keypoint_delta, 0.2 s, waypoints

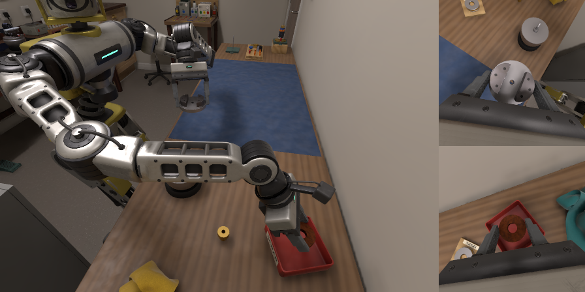R 181 425 219, 54 83 -16, -28 -1 -96, 55. L -83 343 617, 10 86 -50, -98 0 -20, 86. Base. Camera 502, 1 65 76, 100 -1 0

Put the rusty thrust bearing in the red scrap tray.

R500501502500499485502500506 L499498501511499501491499497 B500500500
